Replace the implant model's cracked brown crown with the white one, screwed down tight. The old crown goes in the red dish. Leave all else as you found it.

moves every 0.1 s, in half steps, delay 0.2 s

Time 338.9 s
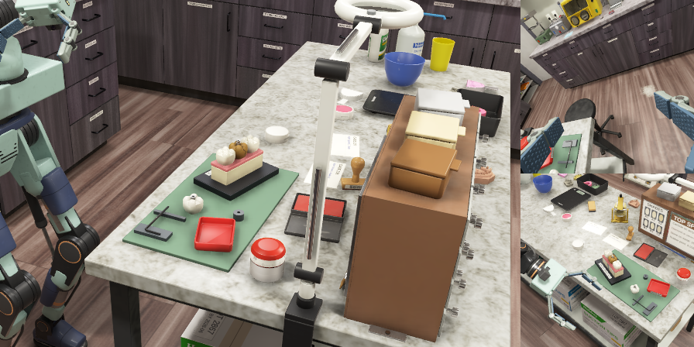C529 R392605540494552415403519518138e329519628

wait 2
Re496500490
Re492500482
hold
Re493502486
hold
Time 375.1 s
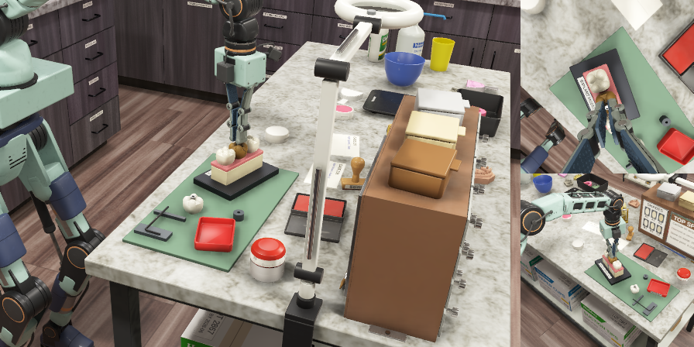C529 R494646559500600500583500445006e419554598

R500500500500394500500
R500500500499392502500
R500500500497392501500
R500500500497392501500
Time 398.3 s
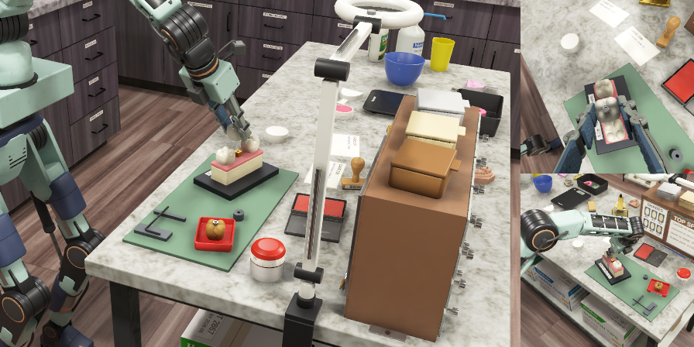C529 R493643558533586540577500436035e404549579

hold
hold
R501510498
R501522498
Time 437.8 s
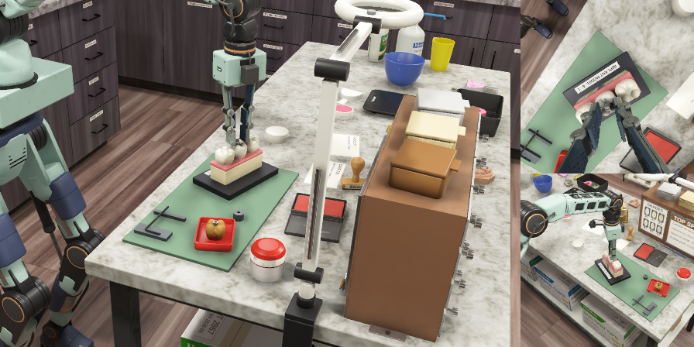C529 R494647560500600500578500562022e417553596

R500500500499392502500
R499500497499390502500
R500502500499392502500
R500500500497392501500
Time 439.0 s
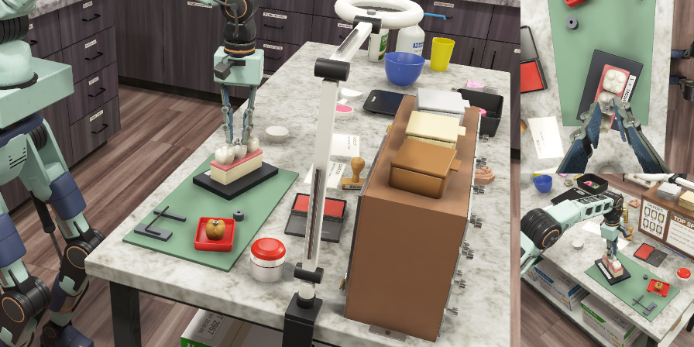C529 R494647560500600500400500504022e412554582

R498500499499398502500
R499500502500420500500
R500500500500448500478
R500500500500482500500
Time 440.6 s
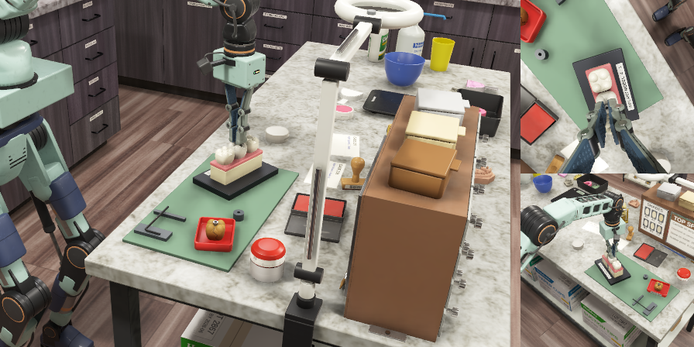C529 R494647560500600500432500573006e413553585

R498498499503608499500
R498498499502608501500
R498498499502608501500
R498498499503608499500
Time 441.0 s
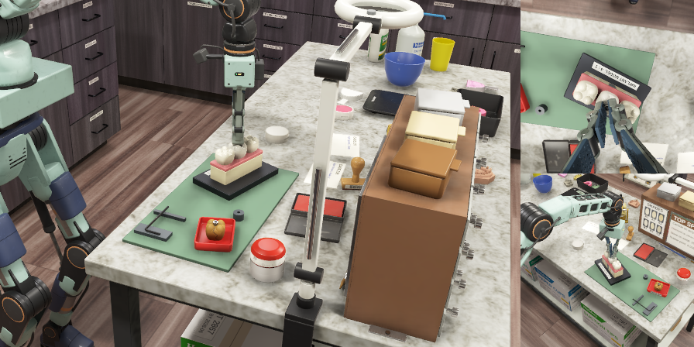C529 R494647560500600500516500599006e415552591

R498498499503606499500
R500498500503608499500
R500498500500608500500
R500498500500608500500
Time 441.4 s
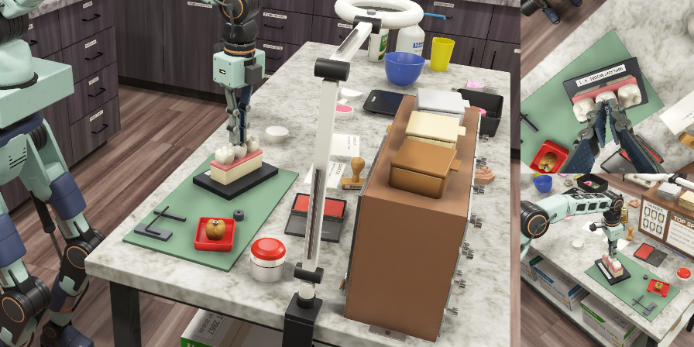C529 R494647560500600500582500557006e417553596

R500498500503608499500
R500498500503610499500
R500498500501610498500
R499498502501608498500
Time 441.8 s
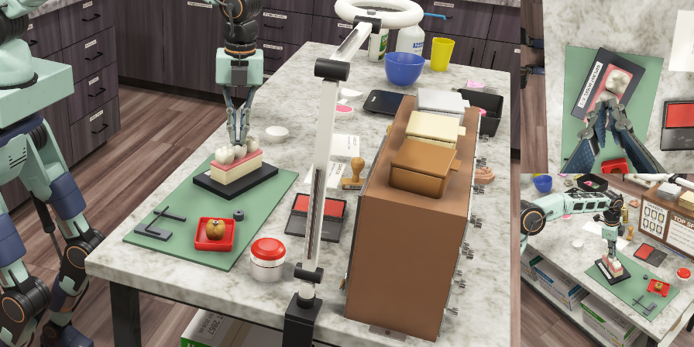C529 R494647560500600500600500490006e419553599

R500498500501608498500
R500498500501608498500
R500498500501604498500
R500498500501590498500
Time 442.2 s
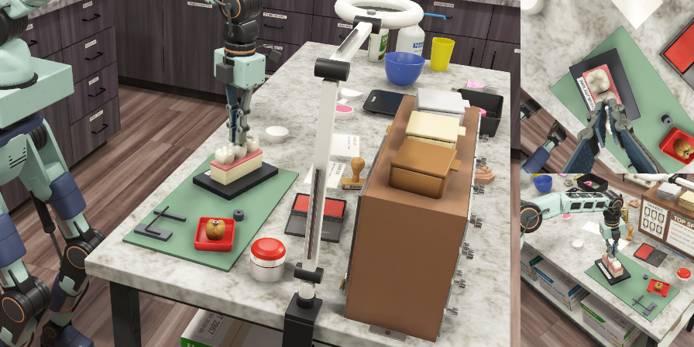C529 R494647560500600500561500421006e421555603

R500498500501570498500
R500498500500540500500
R500498500500514500500
hold
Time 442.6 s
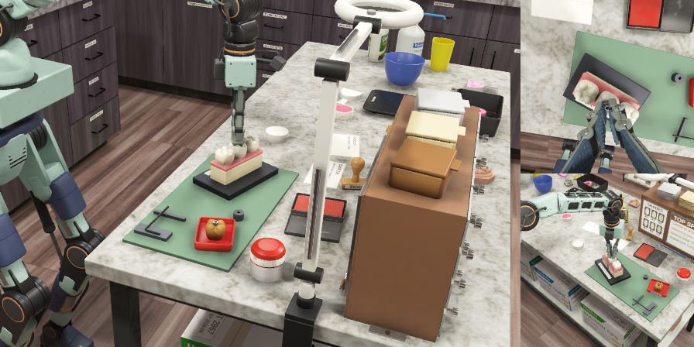C529 R494647560500600500506500400006e422556607

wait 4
R500496500
hold
hold
R500496500500482500515
R500496500500460500500
R500496500500430500500
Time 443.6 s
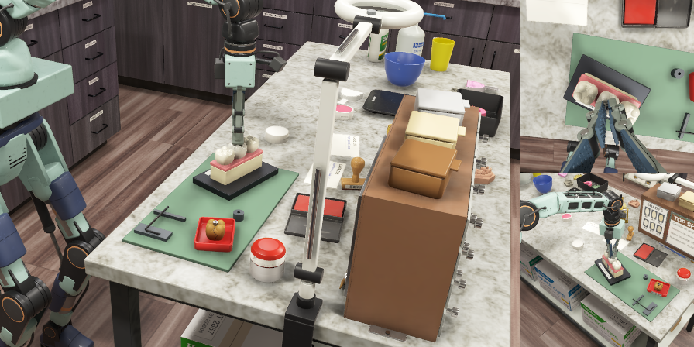C529 R494647560500600500505500400006e423556607

R498500499499406502500
R500502500497394501500
R500500500497392501500
R499500502499392502500
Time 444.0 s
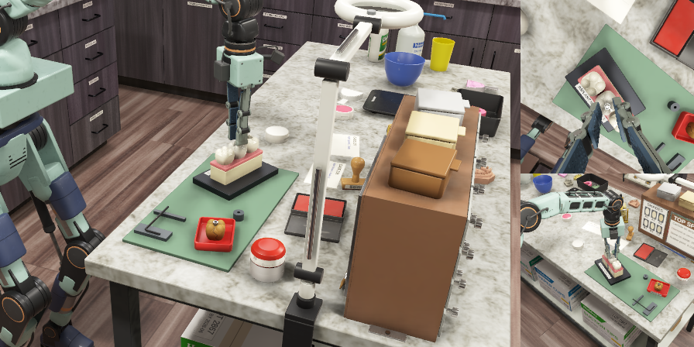C529 R494647560500600500558500419021e421555605

R500500500499392502500
R501500498499390502500
R500500500497390501500
R498500499498392499500
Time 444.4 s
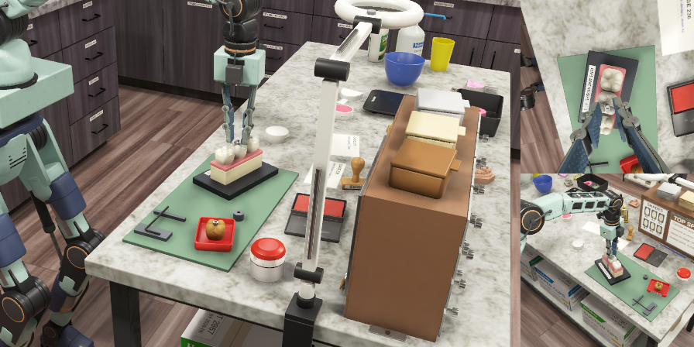C529 R494646560500600500600500497021e419553599

R500500500500392500500
R500498500499392502500
R500500500497392501500
R500500500497392501500
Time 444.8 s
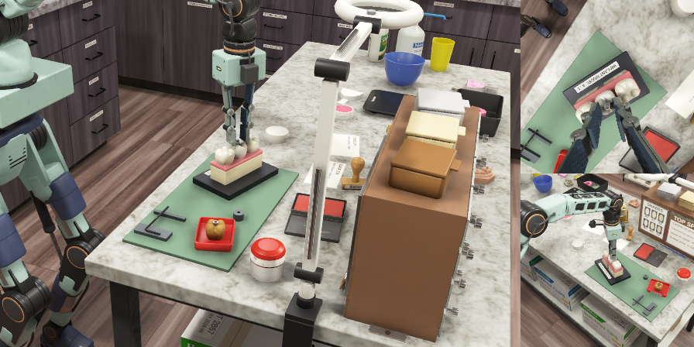C529 R494646560500600500578500562021e417552596

R498500499497392501500
R500502500499392502500
R500500500499392502500
R500500500497394501500
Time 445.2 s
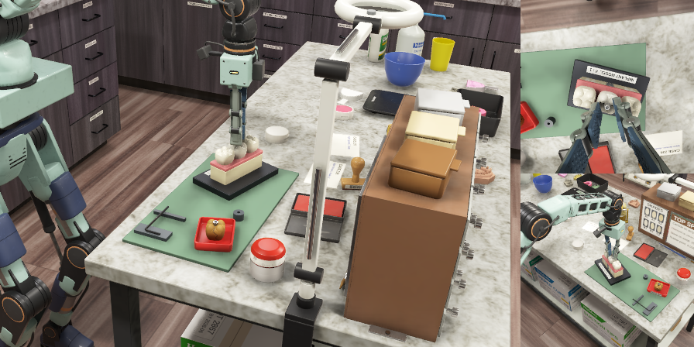C529 R494646560500600500508500600021e415552591

R500498500497392501500
R500498500497390501500
R501500498499392502500
R500500500499394502500
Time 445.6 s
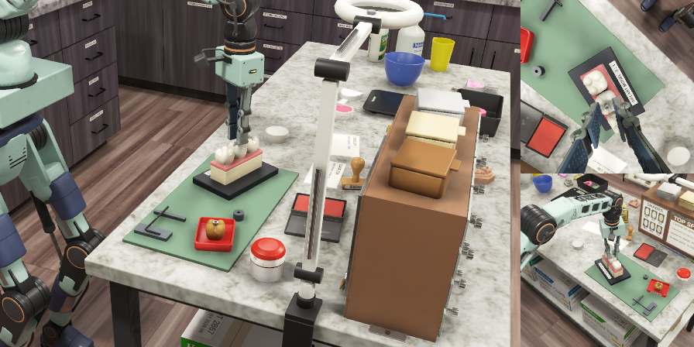C529 R494646560500600499434500575021e413553587

R500500500500392500500
R498502499498392499500
R500502500497392501500
R499500502497390501500
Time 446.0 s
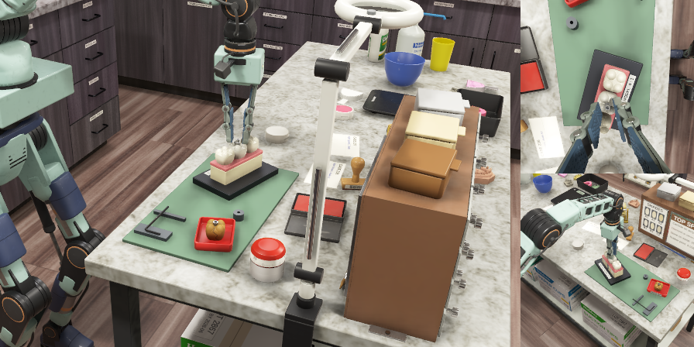C529 R494646560500600500400500504021e412554582

R500500500499396502500
R500498500500418500500
R500500500500448500478
R500500500500484500500
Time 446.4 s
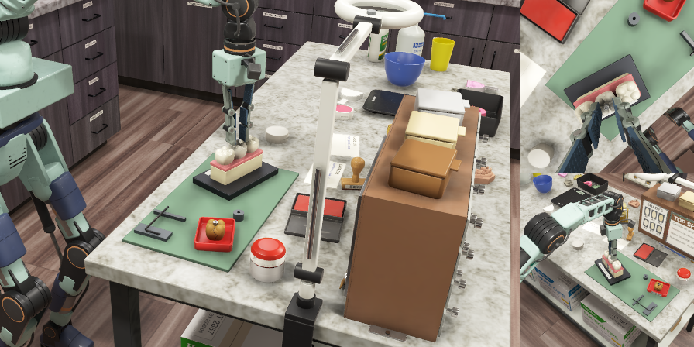C529 R494646560500600500425500433021e410555577

R500500500500518500500
R500500500500558500500
R498500499501592498500
R498500499503606499500
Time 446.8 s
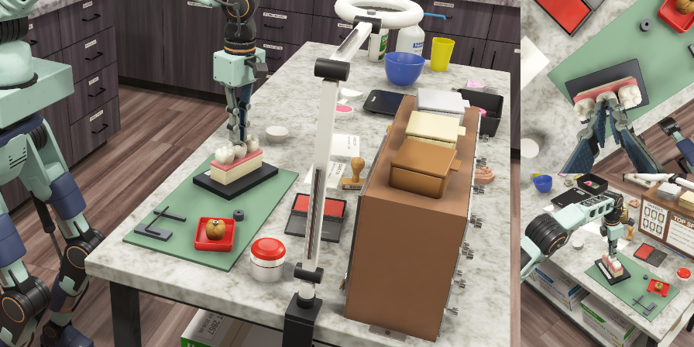C529 R494646560500600500428500431007e410556577

R500500500503608499500
R500500500502610501500
R500500500502608501500
R500500500503608499500
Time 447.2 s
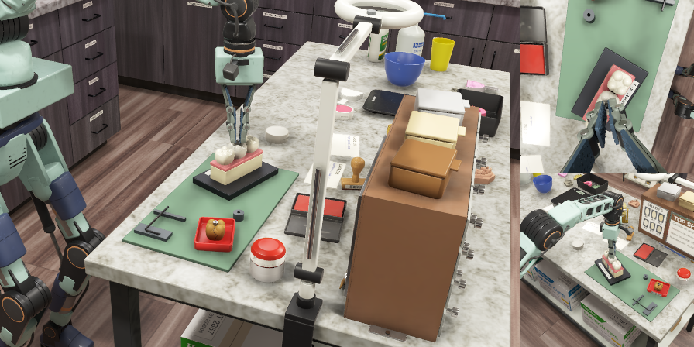C529 R494646560500600500400500502006e411554581

R500500500501608498500
R500500500500608500500
R500500500502606501500
R500500500503608499500
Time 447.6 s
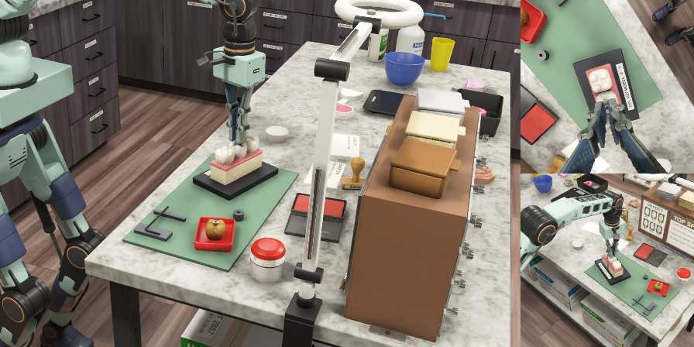C529 R494646560500600500432500573006e413553585

R500500500503608499500
R500500500503608499500
R500500500501608498500
R500500500501608498500
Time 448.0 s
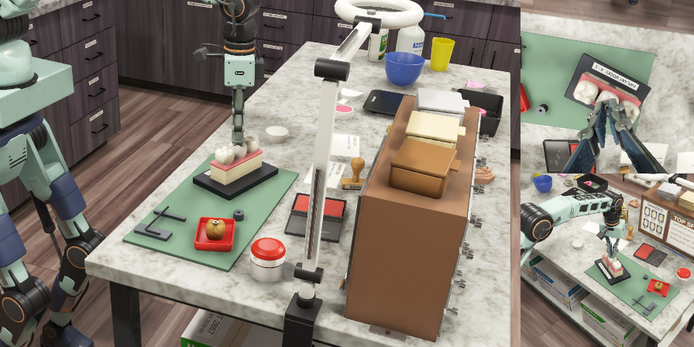C529 R494646560500600500506500600006e414552590

R500500500503608499500
R500500500503608499500
R500500500503608499500
R500500500503608499500
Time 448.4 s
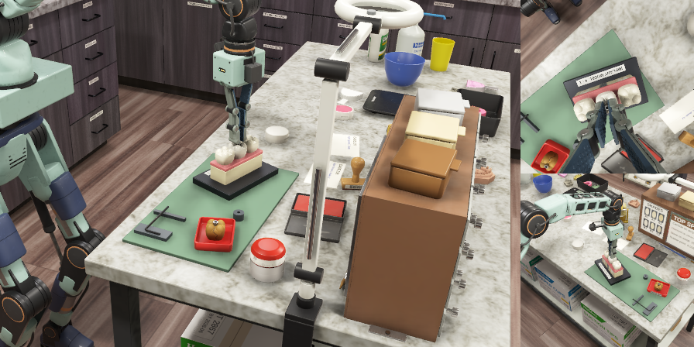C529 R494646560500600500576500565006e416552595

R500500500503608499500
R500500500503608499500
R500500500501608498500
R500500500501608498500
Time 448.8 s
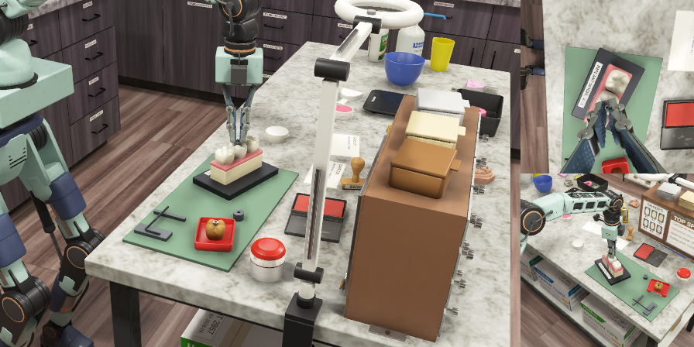C529 R494646560500600500599500490006e418553599

R500500500503608499500
R500500500503608499500
R500500500500604500500
R500500500500590500500
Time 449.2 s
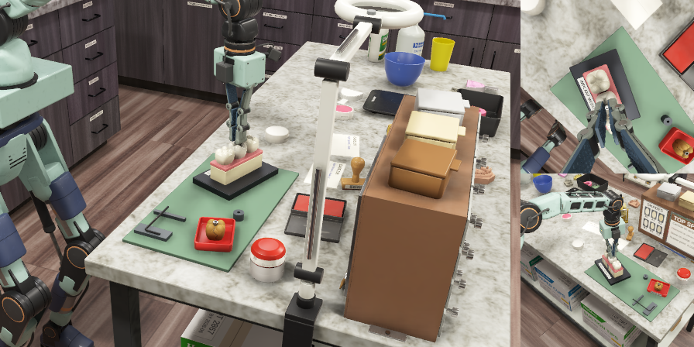C529 R494646560500600500562500421006e421554603

R500500500500570500500
R500500500500540500500
hold
hold
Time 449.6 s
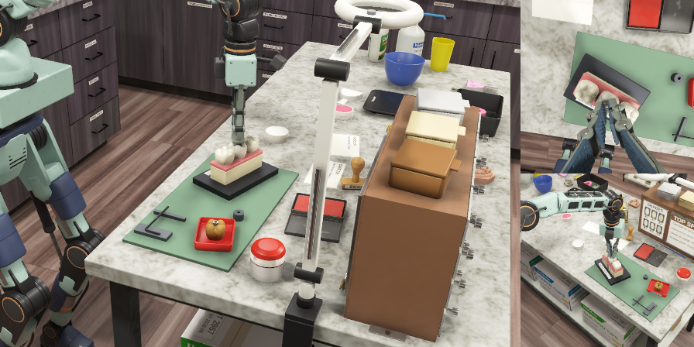C529 R494646560500600500506500400006e422556607

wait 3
R500502500
hold
hold
R500502500500482500515
R500502500500460500500
R500502500500430500500
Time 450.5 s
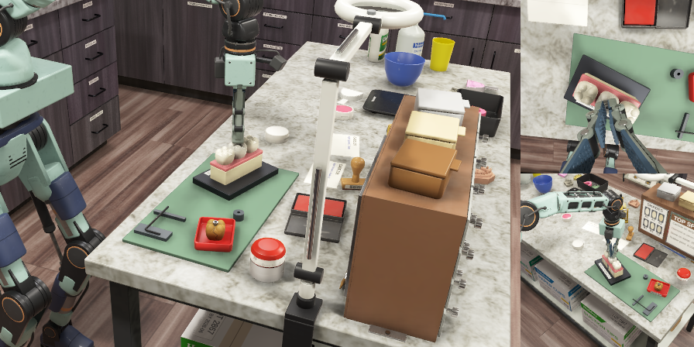C529 R494646560500600500504500400006e423556607

R498500499499406502500
R498498499497394501500
R500498500497392501500e492494488
R500498500499392502500
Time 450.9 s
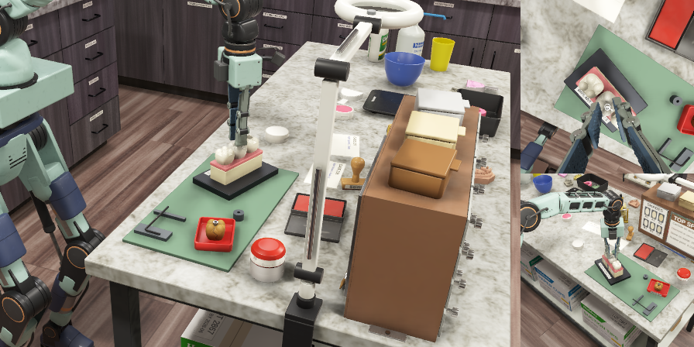C529 R494647560500600500550500413022e421555604

R500500500499392502500
R501500498500392500500
R500500500498392499500
R500500500497392501500
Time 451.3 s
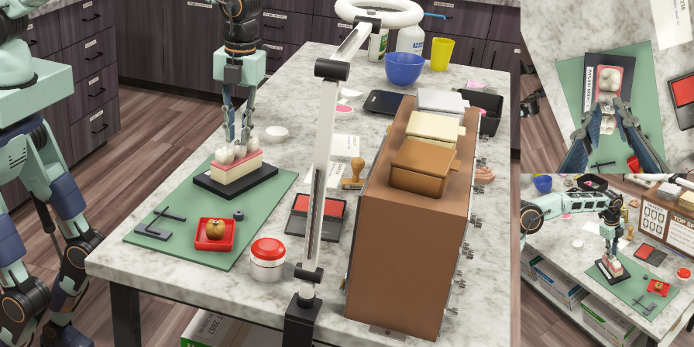C529 R494647560500600500597500476021e419554601

R500500500497392501500
R500500500499392502500
R500500500499392502500
R500500500499392502500
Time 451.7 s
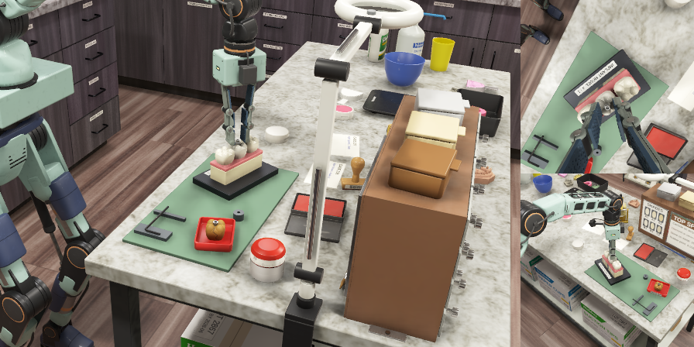C529 R494647560500600499578500562022e417553595

R500500500497392501500
R500500500497392501500
R500500500499392502500
R500502500499392502500
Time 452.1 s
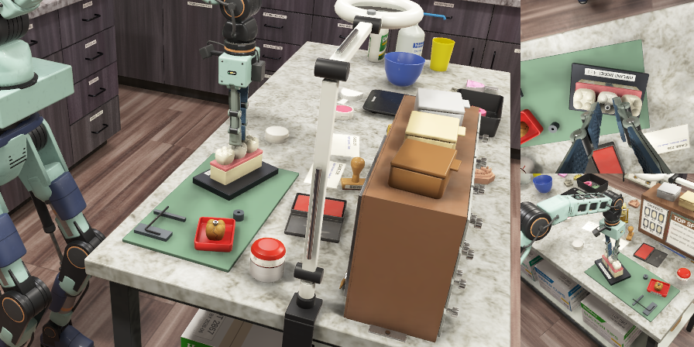C529 R494647560500600500519500598022e415552592

R501500498498394499500
R500500500498392499500
R500500500497392501500
R500502500499392502500
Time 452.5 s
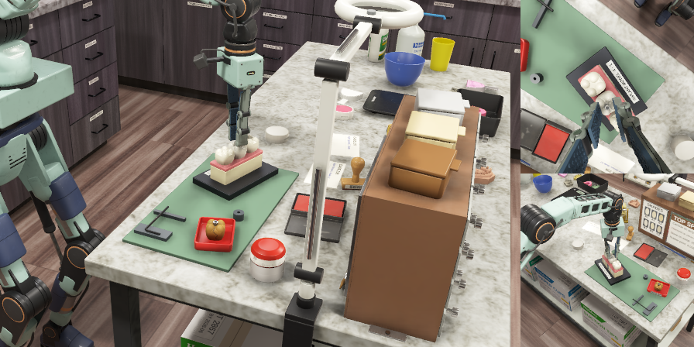C529 R494647560500600500442500582021e413553587

R500500500499390502500
R498500499497392501500
R500500500497392501500
R500500500497392501500
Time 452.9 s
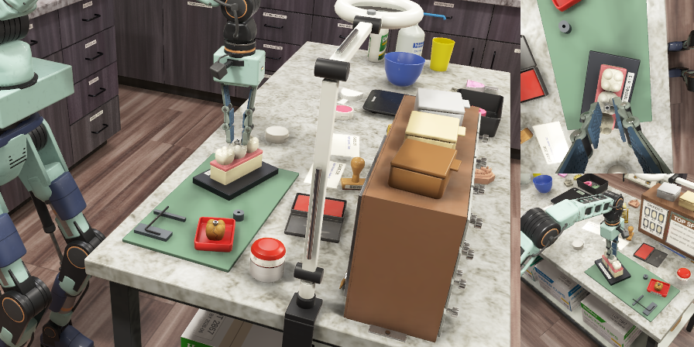C529 R494647560500600500400500504021e411554581

R500500500500396500500
R500500500500418500500
R499500497498448499478
R500500500500484500500
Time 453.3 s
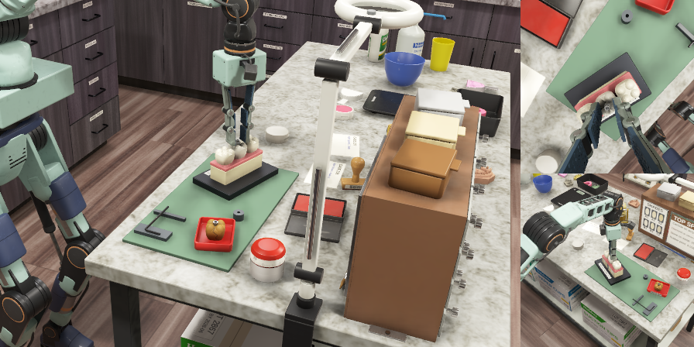C529 R494647560500600500421500439021e410555578

R500500500500518500500
R500502500500558500500
R500502500502592501500
R500502500503606499500
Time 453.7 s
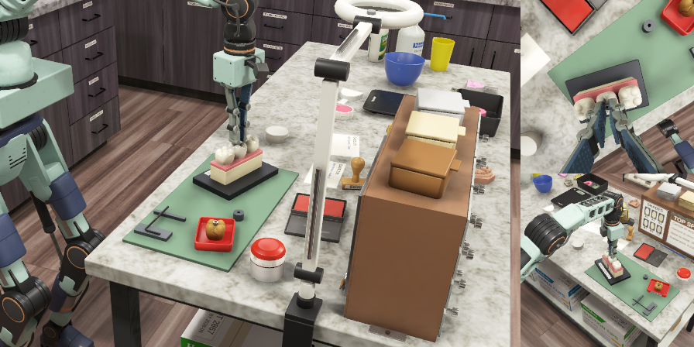C529 R494647560500600500432500427007e410556577

R500502500503610499500
R500500500501608498500
R500500500502608501500
R500500500503608499500
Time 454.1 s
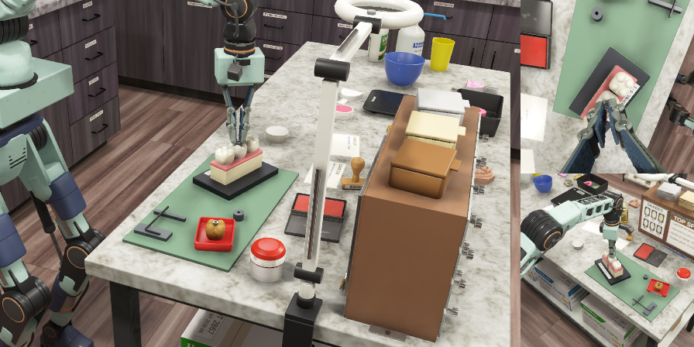C529 R494647560500600500400500502006e412554582

R500500500501608498500
R500500500500608500500
R500500500502610501500
R500500500503608499500
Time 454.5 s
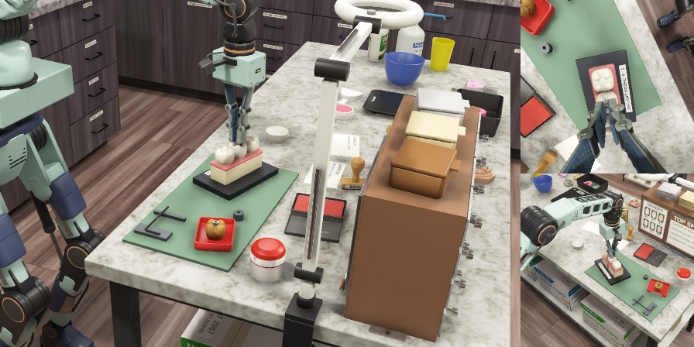C529 R494647560500600500432500573006e413553587

R500500500503606499500
R500500500503608499500
R500500500503610499500
R500500500501608498500
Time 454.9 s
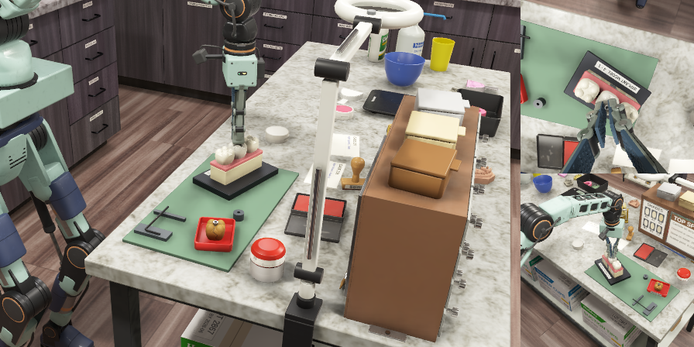C529 R494647560500600500506500600006e415553592

R500500500501606498500
R500500500503608499500
R500500500503608499500
R500500500503608499500
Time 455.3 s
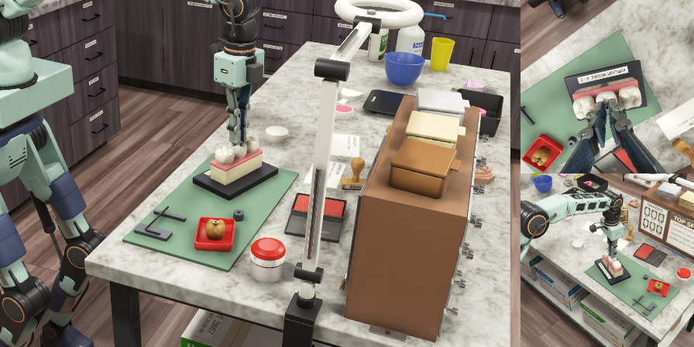C529 R494647560500600500569500572006e417553595

R500500500501608498500
R500502500501610498500
R500502500501608498500
R500502500503608499500
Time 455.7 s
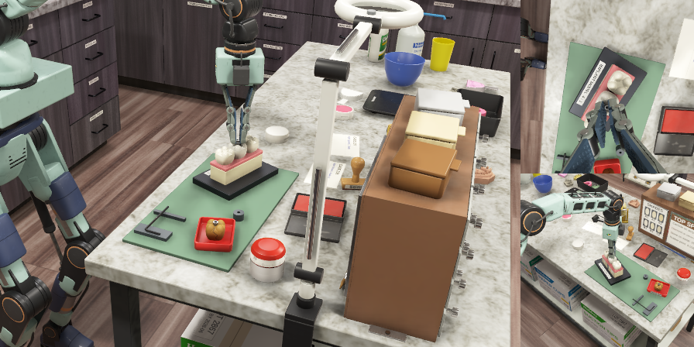C529 R494647560500600500600500500006e419553599

R500502500503608499500
R500502500501608498500
R500502500500604500500
R500502500502590501500
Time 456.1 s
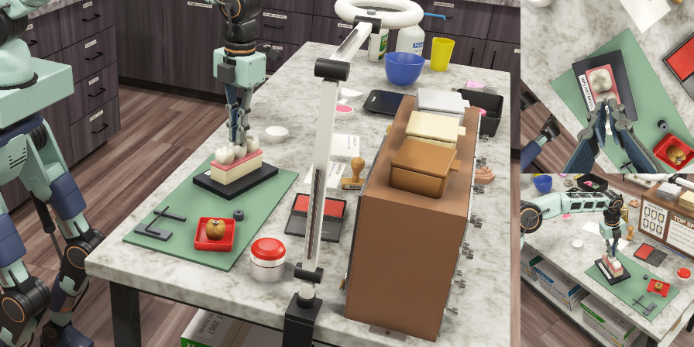C529 R494647560500600500569500427006e421555604

R500502500501570498500
R500502500501540498500
hold
hold
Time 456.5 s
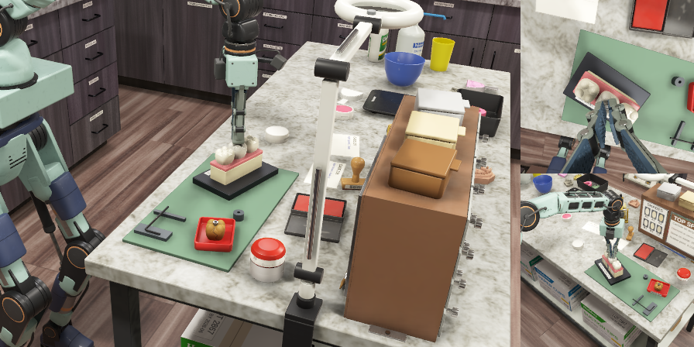C529 R494647560500600500510500400006e423556607

R500502500499482502515
R500502500499458502500
R500500500500428500500
R500498500500406500500
